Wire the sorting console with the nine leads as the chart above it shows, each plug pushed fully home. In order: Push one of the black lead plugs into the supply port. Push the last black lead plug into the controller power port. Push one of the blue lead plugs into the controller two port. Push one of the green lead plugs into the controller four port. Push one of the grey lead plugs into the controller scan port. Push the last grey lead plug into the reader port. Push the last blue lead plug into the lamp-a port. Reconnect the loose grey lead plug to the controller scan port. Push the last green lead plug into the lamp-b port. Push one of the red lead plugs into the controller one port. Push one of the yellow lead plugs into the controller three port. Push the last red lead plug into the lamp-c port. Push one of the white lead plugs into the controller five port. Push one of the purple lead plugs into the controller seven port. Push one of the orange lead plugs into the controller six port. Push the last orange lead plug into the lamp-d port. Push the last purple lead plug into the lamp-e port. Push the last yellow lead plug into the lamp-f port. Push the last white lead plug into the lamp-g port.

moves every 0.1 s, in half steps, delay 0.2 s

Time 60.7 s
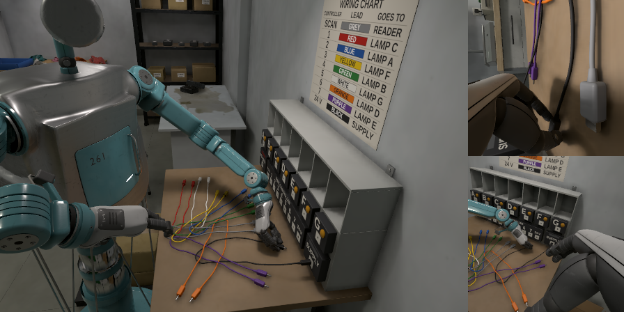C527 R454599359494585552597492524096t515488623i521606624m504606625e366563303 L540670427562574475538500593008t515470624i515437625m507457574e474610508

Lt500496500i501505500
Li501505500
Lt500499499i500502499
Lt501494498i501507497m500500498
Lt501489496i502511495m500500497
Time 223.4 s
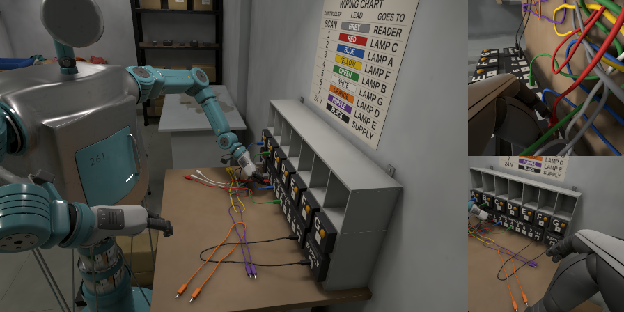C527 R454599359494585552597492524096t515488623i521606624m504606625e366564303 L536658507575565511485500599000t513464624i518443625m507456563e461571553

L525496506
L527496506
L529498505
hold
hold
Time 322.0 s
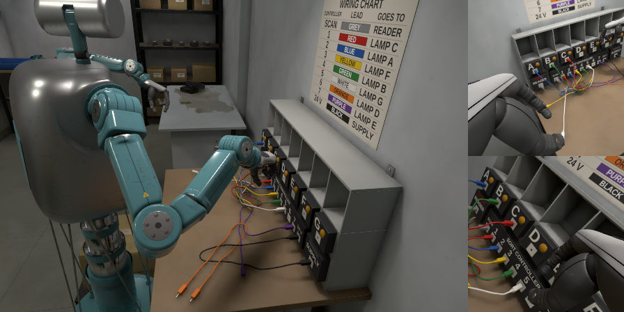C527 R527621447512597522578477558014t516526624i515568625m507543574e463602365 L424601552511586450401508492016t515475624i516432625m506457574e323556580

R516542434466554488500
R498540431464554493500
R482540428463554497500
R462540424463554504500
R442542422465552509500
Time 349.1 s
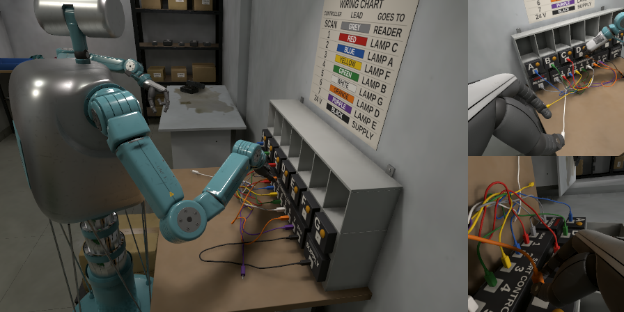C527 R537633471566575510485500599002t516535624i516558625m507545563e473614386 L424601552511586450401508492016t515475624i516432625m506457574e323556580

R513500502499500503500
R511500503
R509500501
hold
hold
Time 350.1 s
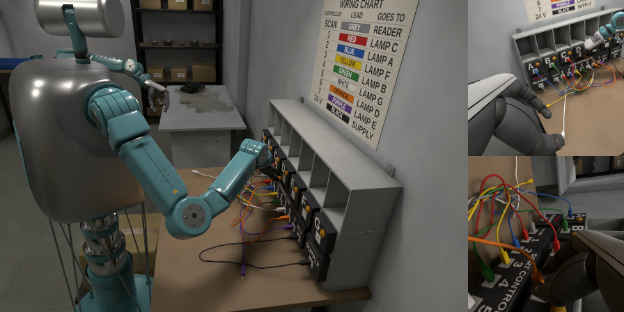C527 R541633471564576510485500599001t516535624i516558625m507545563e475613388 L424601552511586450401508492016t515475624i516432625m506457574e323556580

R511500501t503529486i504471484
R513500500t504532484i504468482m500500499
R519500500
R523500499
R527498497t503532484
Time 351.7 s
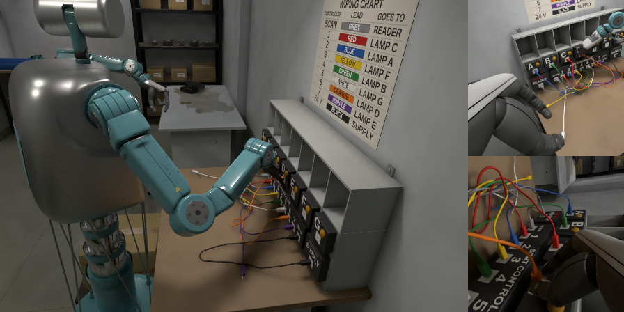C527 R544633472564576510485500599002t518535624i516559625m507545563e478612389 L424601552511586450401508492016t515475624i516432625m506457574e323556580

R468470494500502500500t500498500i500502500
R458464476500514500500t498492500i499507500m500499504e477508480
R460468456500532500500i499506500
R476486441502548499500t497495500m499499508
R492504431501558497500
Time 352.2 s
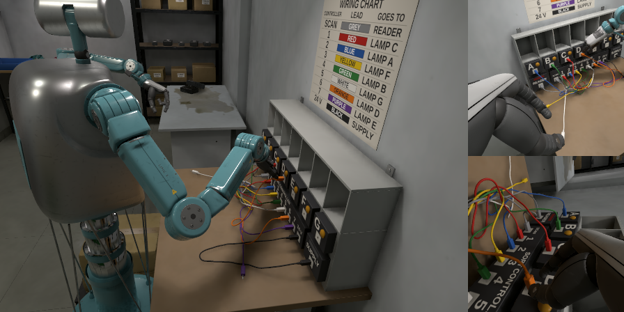C527 R538627468565576505492500600009t518530624i515564625m507544565e475612386 L424601552511586450401508492016t515475624i516432625m506457574e323556580

R497516427499564498500
R496520425499564498500m500501503
R492524427500564500500m500500502
R489526428500566500500m500500502
R482530426497566499500m500500502
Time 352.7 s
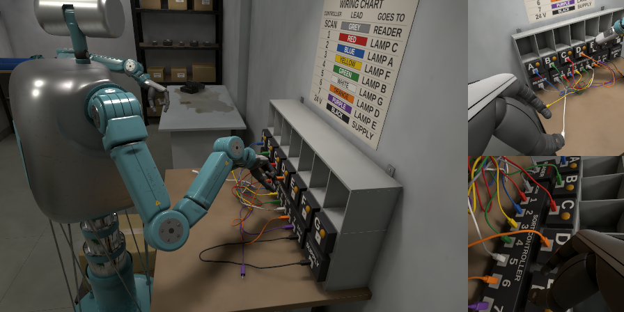C527 R535629448560575472543499590014t515527624i515567625m506543572e462620385 L424601552511586450401508492016t515475624i516432625m506457574e323556580

R475534426497564499500
R468538422497564499500
R459542421498566501500
R449548418498566501500
R445556417498564501500
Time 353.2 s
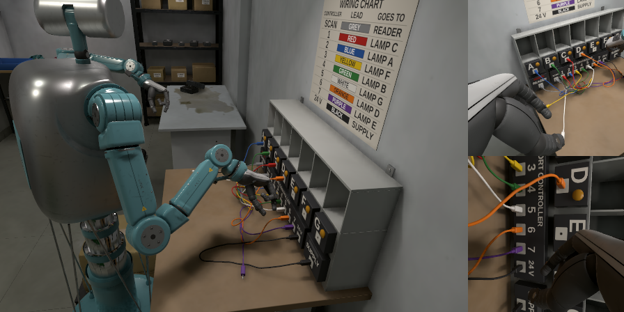C527 R528637427535575444586498551014t515527624i515567625m506543574e449628391 L424601552511586450401508492016t515475624i516432625m506457574e323556580

R446562421498558501500
R449566430498552501500
R459564446498540501500
R473560463498526501500e474500498
R485550482498514501500e490496489
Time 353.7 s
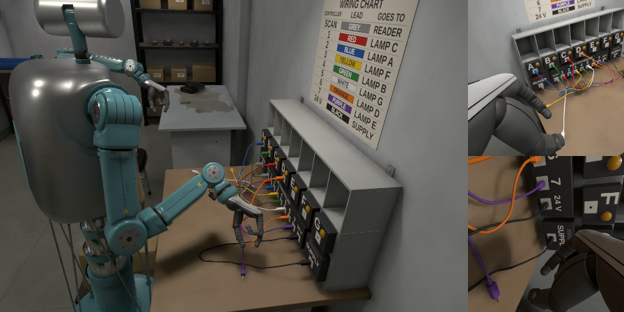C527 R514652407502575434600499502014t515527624i515567625m506543574e433631395 L424601552511586450401508492016t515475624i516432625m506457574e323556580

R496538495e503494484
R500520500e504496488
hold
hold
R500500500
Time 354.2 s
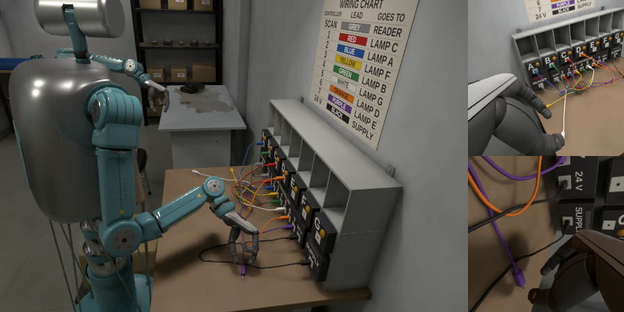C527 R511662403496574433600499493014t515527624i515567625m506543574e431631394 L424601552511586450401508492016t515475624i516432625m506457574e323556580

hold
R500510500
R500530500503498501500
R500540500503496501500
R499536498501496502500
R500526500
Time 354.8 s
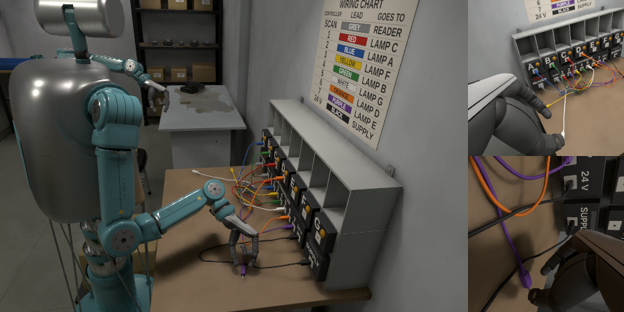C527 R511666403496575434600499494014t515527624i515567625m506543574e430631393 L424601552511586450401508492016t515475624i516432625m506457574e323556580

hold
hold
hold
Rt500504500i500495500
hold
Ri501494500
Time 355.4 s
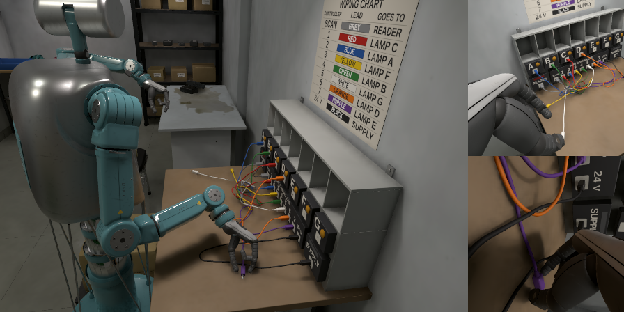C527 R511670403497575434600500495014t515527624i515567625m506543574e429631393 L424601552511586450401508492016t515475624i516432625m506457574e323556580

Rt501504500i501494500
Ri501494500
Rt500503500i501493499
Rt500503500i501493499
Rt500503500i501493499
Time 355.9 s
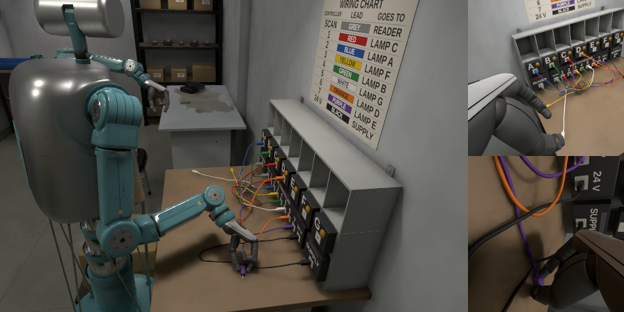C527 R511670403497575433600500495004t515532624i516560626m506543574e429631393 L424601552511586450401508492016t515475624i516432625m506457574e323556580

Rt500502499i500496498
R499502498t501507498i502491497m500500498
Rt501512496i502487495m500500497
Ri502489496m500500497
Rt501512496i502488495m500500497
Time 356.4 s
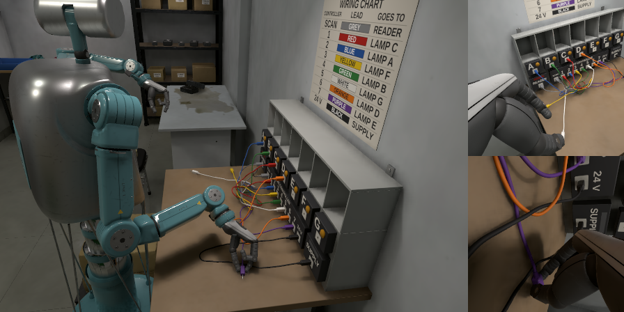C527 R511670403497575434600500495002t515533624i516557625m506544573e429631393 L424601552511586450401508492016t515475624i516432625m506457574e323556580

Rt501510497i502490496m500500497
Rt501511497i502488496m500500497
Rm500500497
Rm500500497
Rm500500497
hold
Rt501512496m500500497
hold
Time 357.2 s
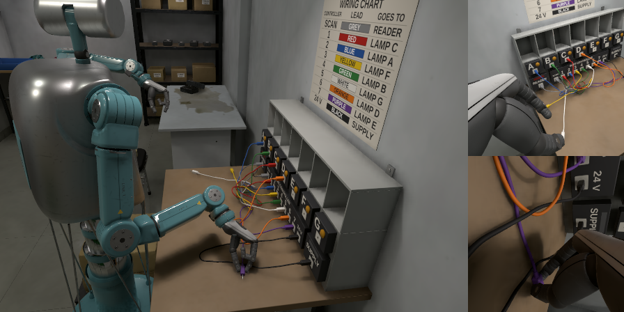C527 R511670403497575434600500495001t515534624i516557625m506544566e429631393 L424601552511586450401508492016t515475624i516432625m506457574e323556580

R500496500t502514496i503487495m500501498
R500476500t502515495i503485494
R502450499500498500500t502513496i502487495
R509422503500492500500t501507498i500492497
R520406510500482500500t501506498i500494498e531492479
R541408522500464500500e546486466
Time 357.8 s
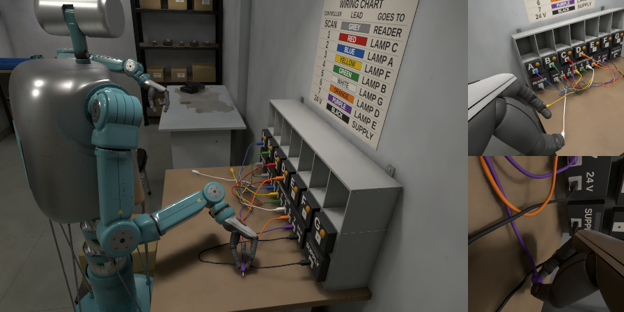C527 R511665403497575434600500495001t515534624i517557625m506545563e430631393 L424601552511586450401508492016t515475624i516432625m506457574e323556580

R559422533500446500500t501508497i501492497
R566442541500438500500t501510497i501490496
R563456544499436498500t502512497i502488496
R554466547499436498500t502513496i502487495
R544470549500436500500t502515495i502486495
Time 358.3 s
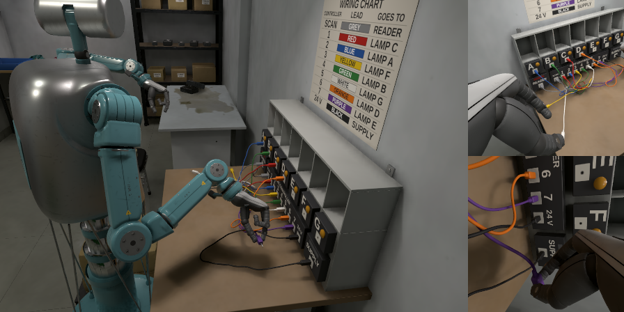C527 R523644409520575437595500531002t515534624i516557625m506545563e441626384 L424601552511586450401508492016t515475624i516432625m506457574e323557580

R532470551500434500500t502516495i503485494
R521470550502434499500
R511470551502434499500t502515495
R504470551503436501500
R498472551501436502500
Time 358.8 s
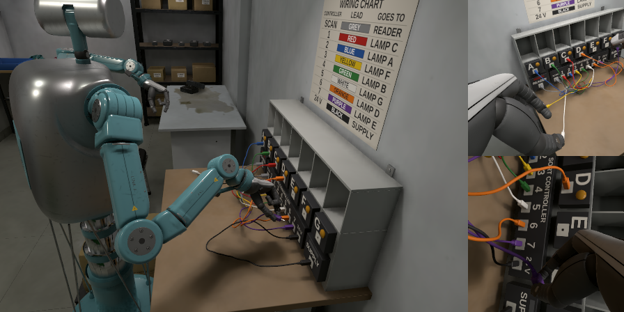C527 R535635423553574458562501579001t515534624i517557625m506545563e451615371 L424601552511586450401508492016t515475624i516432625m506457574e323557580

R494476552502436499500
R490480552502438499500
R493488549501442502500
R509506541501456502500
R528524528503472501500
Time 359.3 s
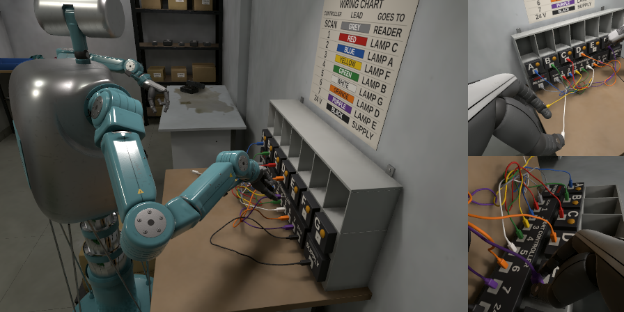C527 R535629437567574490514500599001t516534624i517557625m506545563e461596359 L424601552511586450401508492016t515475624i516432625m506457574e323557580

R535528516502486499500
R529524505
R517514501t503513496i501487495
Rt502507498i500492498
Rt502506498i500494498
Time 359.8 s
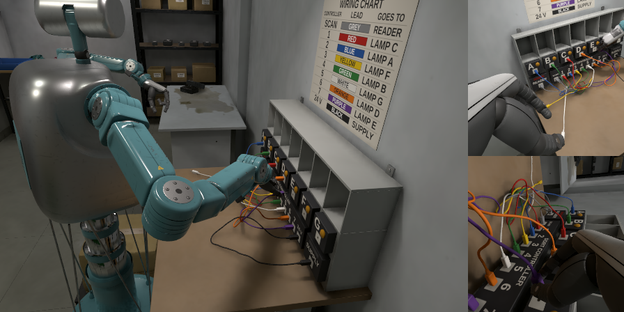C527 R540632446566574510485500599001t516534624i517557625m506545563e473583360 L424601552511586450401508492016t515475624i516432625m506457574e323557580

hold
hold
hold
hold
hold
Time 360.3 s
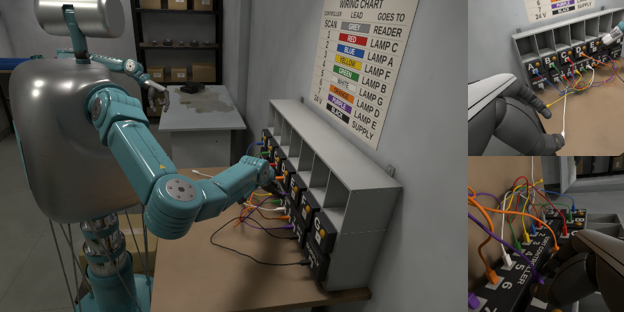C527 R541633446566574510485500599002t517534624i516557626m506545563e474583360 L424601552511586450401508492016t515475624i516432625m506457574e323557580

hold
hold
hold
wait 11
R503500503499498509500t500506498
R509500503499496515500
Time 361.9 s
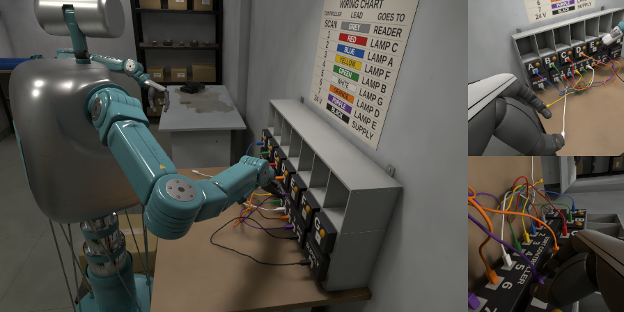C527 R541633446566574510485500599002t517534624i516557626m506545563e474583360 L424601552511586450401508492016t515475624i516432625m506457574e323557580

R515500501499496515500
R513500500498496513500e523480513
R511498501e514494510
R511498501e507504508
R511500503e504510507
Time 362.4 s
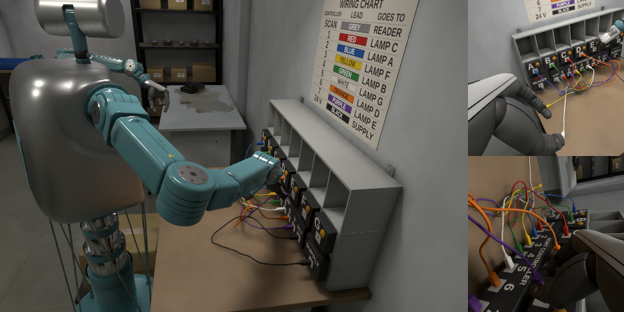C527 R543633446558581511482500598002t516533624i516557625m506545563e479577362 L424601552511586450401508492016t515475624i516432625m506457574e323556580

R509500503
R505500503
R504500499500500500500t500507498i501493497
R502500499t499509498i501491497
Rt499511497i501490496
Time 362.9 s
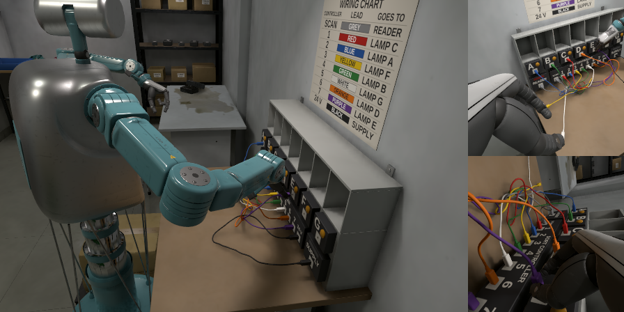C527 R545633447557581511482500598002t517533624i516557625m506545563e480578364 L424601552511586450401508492016t515475624i516432625m506457574e323557580

Rt500513496i502488496
Rt500514495i502486495
R504500499t501523491i504477490
R506500498500498500500t503532485i507469483
R510498499i507468482
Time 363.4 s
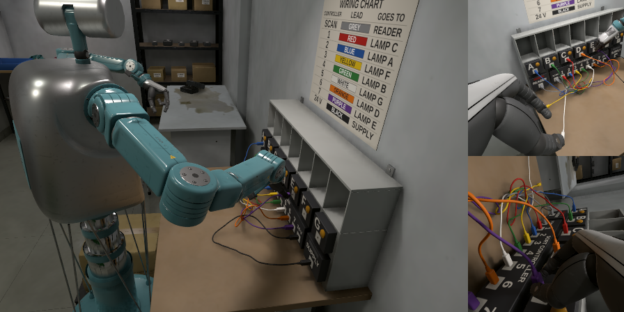C527 R545633447557581511482500598001t517534624i516557625m506545563e480578364 L424601552511586450401508492016t515475624i516432625m506457574e323557580

R515498499t503532484i506468482
R521498499
R523500499
R525498498
R525500500
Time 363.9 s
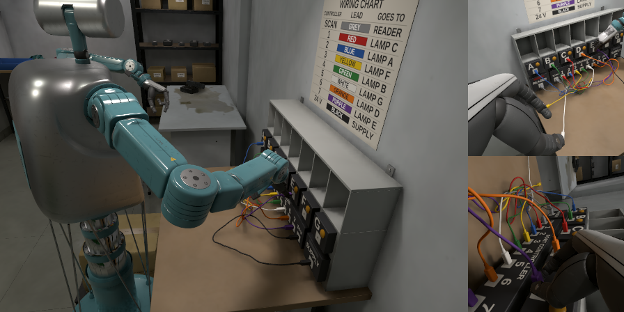C527 R547633447556582511481500598000t517536623i516557625m506545563e481580365 L423601552511586450401508492016t515475624i516432625m506457574e323557580

R523500501
Rt502531485i507467481
hold
hold
R508500499t500517494i503482493
R500502500t499500500i501500500
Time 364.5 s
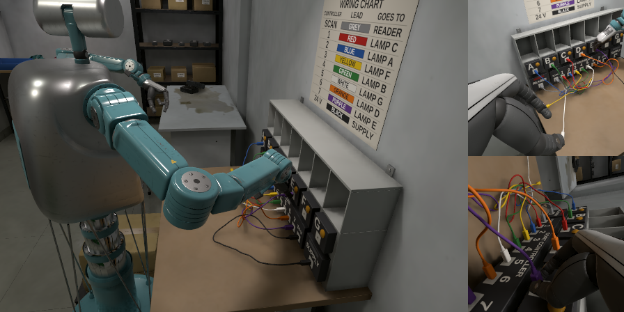C527 R548633447556582511481500598000t519536623i516557625m506545563e481582366 L423601552511586450401508492016t515475624i516432625m506457574e323557580

R500502500t500499500i500501500
R498498501t500499500i500502500
R484484497t500499500
R465468497501502502500t500498500i500502500
R445456506503502509500t499492500i499510500m500498503e490448476
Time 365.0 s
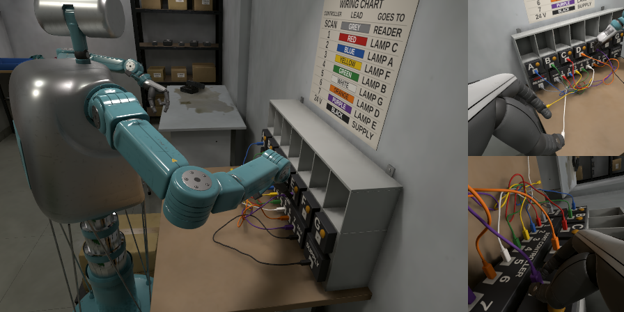C527 R548633447557581511481500598004t518533624i516559626m506545563e481581366 L424601552511586450401508492016t515475624i516432625m506457574e323557580

R435452515508504518500t498492501m500498505e477498480
R429454521512508530500i499507500m500499507
R422454532517512545500t498498501
R413454544518514555500m500500503
R411454549516516560500t499500500m500500502
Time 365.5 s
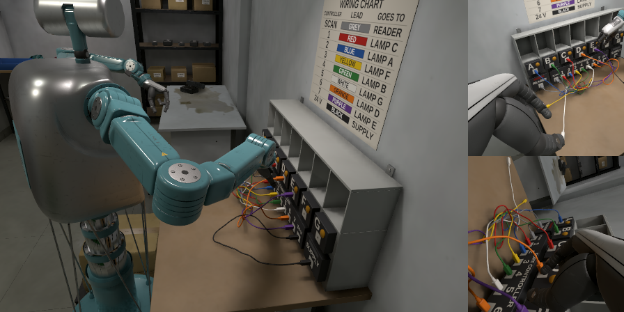C527 R531621450544589514487491599016t517525625i515569626m506543569e477575360 L424601552511586450401508492016t515475624i516432625m506457574e323556580

R411456549513516563500m500500502
R411458549509516565500m500500502
R413460548506516561500m500500502
R418462546501516559500m500500502e534400525
R426466544499514555500m500501502e532408532
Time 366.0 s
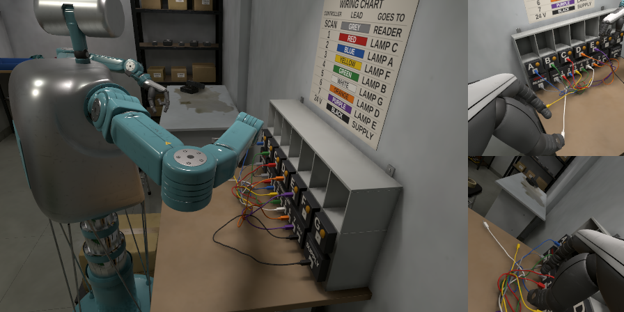C527 R506610463494597522511479597016t516525625i515569626m507543572e481568362 L424601552511586450401508492016t515475624i516432625m506457574e323556580

R437472538497512547500
R448478528497508537500
R465486520498506526500
R479492513497504516500
R489496506498502507500
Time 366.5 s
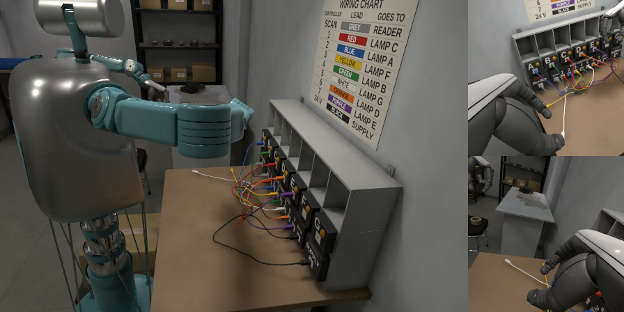C527 R488602472458588522528490595016t516525625i515569626m507544574e488548369 L424601552511586450401508492016t515475624i516432625m506457574e323556580

R496498501
hold
hold
hold
B500500497
B500499489
